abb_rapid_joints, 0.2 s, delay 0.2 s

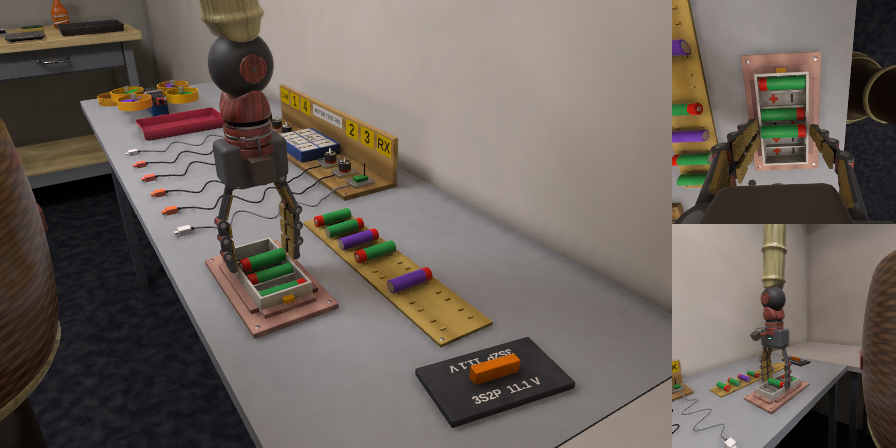R joints 12 36 43 97 -2 5 93, 462 -89 53, 0 0 -100, -98 22 0, 82. Torso joints 404. Camera 96 -689 463, 58 67 -47, 75 -66 -3
MoveAbsJ [11.7,35.8,42.5,96.6,-2.1,4.9,92.9], vmax, fine, tool0;
g_MoveTo 81.8;
Set_torso [403.9];

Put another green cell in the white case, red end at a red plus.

MoveAbsJ [11.7,34.7,42.5,97.4,-2.1,5.2,92.9], vmax, fine, tool0;
g_MoveTo 83.2;
